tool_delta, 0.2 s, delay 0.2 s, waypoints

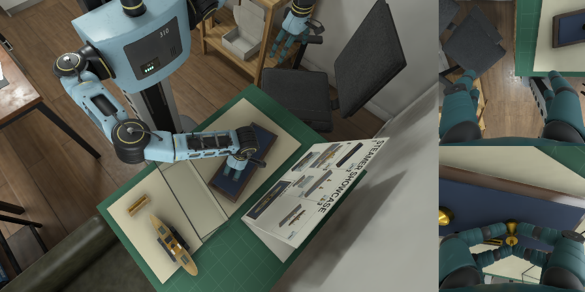R 54 831 323, -9 100 3, -37 0 -93, 12, tips 19 -15 108, 19 14 108, -19 5 108, -19 -5 107. L 241 603 679, 0 100 0, -72 0 -69, 112, tips 19 66 131, 19 -66 131, -19 -66 131, -19 66 131. Base. Camera 1687, 0 90 44, 100 0 0

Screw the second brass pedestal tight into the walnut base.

R499496503503498525488t500510492i500482486m500486487r500514487 L500501500500500500500 B500500500
